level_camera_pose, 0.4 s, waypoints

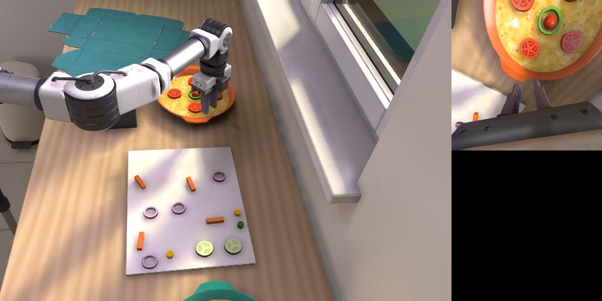R 24 734 888, 0 100 -1, 60 1 80, 27. Base. Camera 815, 7 71 70, 100 -10 0
R506684472500600499560501580027 B500500500

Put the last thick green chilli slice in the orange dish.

R516683433499600500560501580027
